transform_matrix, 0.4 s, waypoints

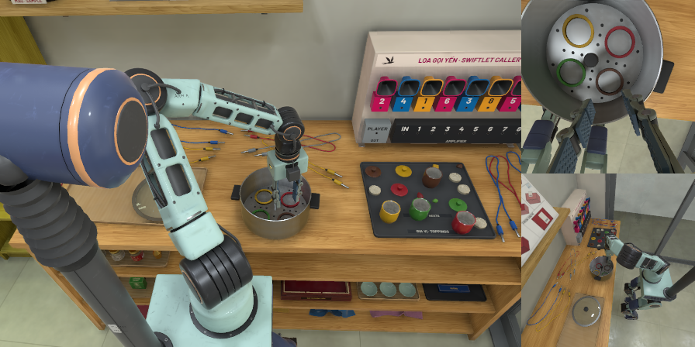R 385 -144 144, 1 -1 -100, 36 -93 1, 45. Base. Camera -320 -115 1006, 68 4 -73, 3 -100 -3
matrix: 0.931 0.365 0.011 0.385 0.365 -0.931 -0.010 -0.144 0.007 0.013 -1.000 0.144; gripper: 0.045
base: 0.000 0.000 0.000

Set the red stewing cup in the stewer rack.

matrix: 0.931 0.365 0.011 0.385 0.365 -0.931 -0.009 -0.144 0.007 0.013 -1.000 0.144
base: 0.000 -0.039 0.000
